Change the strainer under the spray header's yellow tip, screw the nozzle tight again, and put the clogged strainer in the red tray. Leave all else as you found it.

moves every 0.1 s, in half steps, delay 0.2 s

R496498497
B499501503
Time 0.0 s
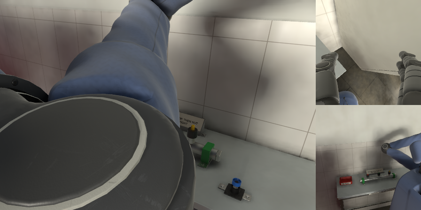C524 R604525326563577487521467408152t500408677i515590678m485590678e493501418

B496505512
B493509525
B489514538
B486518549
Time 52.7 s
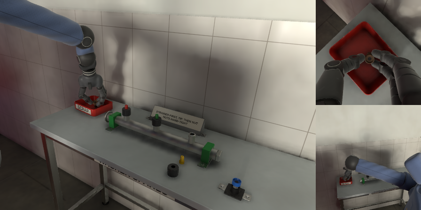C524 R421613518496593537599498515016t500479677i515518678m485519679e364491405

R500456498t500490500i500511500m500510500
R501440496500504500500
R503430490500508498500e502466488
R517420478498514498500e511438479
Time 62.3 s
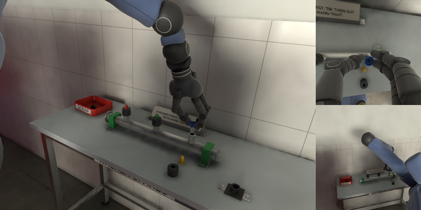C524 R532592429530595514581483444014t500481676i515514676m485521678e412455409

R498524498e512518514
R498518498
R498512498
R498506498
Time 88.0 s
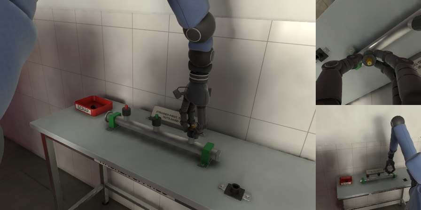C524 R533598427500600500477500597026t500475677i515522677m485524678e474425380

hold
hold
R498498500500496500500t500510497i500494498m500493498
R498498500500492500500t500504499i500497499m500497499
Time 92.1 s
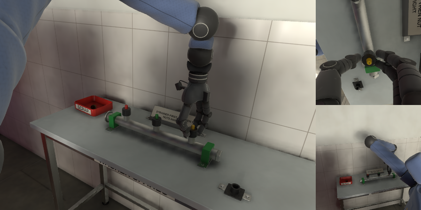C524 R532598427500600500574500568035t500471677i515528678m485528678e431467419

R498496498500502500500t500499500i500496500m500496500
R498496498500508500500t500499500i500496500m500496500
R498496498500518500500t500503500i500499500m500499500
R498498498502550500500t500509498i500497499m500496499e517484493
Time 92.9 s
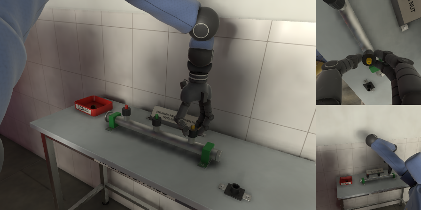C524 R532598427500600500593500537026t500475677i515523678m485524678e434463417

R498496500500598500500
R500496500500598498500e525474484
R500496500500598498500
R500496498500600500500e529474482
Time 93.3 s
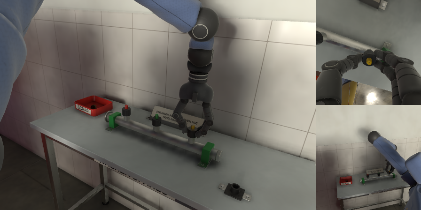C524 R532598428499600500597501474025t500475676i515523678m485524678e437457413

R500496498500602500500
R500496498500604500500e534472479
R500496498500602498500
R500498498500602498500e536474479
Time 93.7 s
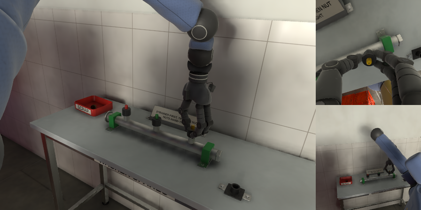C524 R532598428500600500546500411025t500475676i515523678m485523678e441450409

R500496498500604500500
R500496498500604500500
R500498498500602500500e536478477
R498496498500602498500
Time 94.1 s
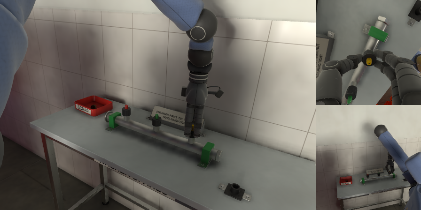C524 R533598428500600500481500402025t500475676i515523678m485523678e448442403

R499496496500604498500e540478474
R499498496500604500500
R498496498500602500500
R498498498500602500500e544482474
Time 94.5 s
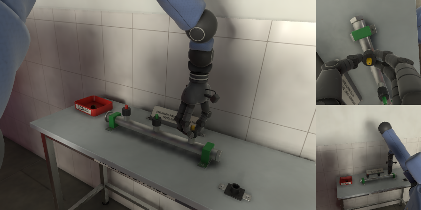C524 R533598428500600500413500451025t500475676i515523678m485524678e454436396

R496498497500604498500
R496496497500604500500
R496498497500604500500e551486469
R496498497500602500500
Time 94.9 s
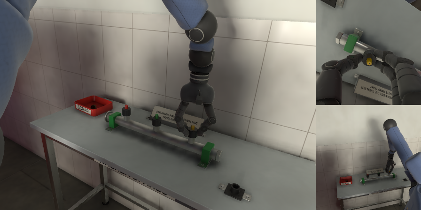C524 R533598427500600500403500525025t500475676i515523678m485523678e462431390

R496498497500602500500
R496498497500602500500
R496498497500604500500e551492469
R496498497500578500500
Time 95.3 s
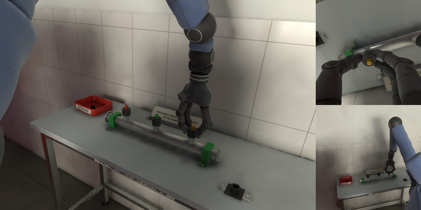C524 R533598427500600500447500585025t500475676i515522677m485523678e471427382

R496498497500534500500
R496498499500508498500
hold
Ri500493498m500492497
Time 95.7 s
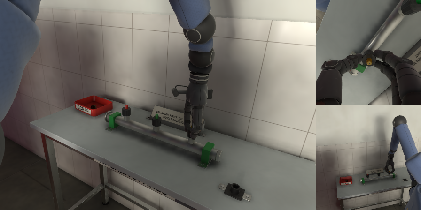C524 R533598427499600500498500600025t500475676i515522677m485523678e477425377

Rt500506498i500497499m500496499
R498498498500496502500t500499500i500501500m500500501
R498496498500486500500t500498500i500502500m500501500
R498498498500474500500t500497500i500503500m500503500
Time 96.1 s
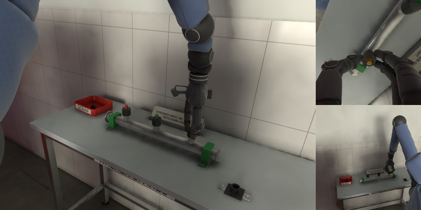C524 R533598427500600500498500600026t500474677i515523677m485523678e477425377

R498498498500450500500t500497500i500503500e493512521
R500496498502422500500m500503500
R502496498502402500500
R500496498500396500500i500501500
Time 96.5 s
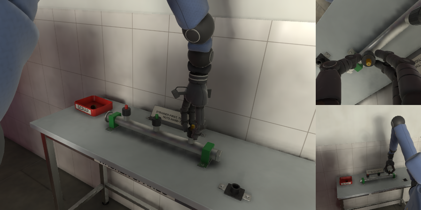C524 R532599427500600500470500596033t500471677i515526678m485526678e475426379

R500496498500396500500i500501500e467528542
R500496498500396500500i500501500
R502496498500396500500e472528538
R500496500500396500500
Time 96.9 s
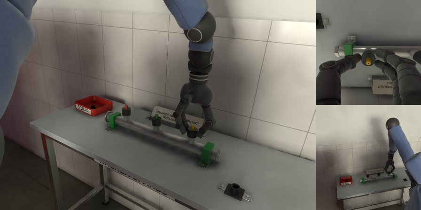C524 R533598427500600500413500549035t500470677i515527678m485528678e466429386

R500498500500396500500e474532537
R498498500500396500500i500501500
R498496498500396500500
R498496498502398500500e476534535
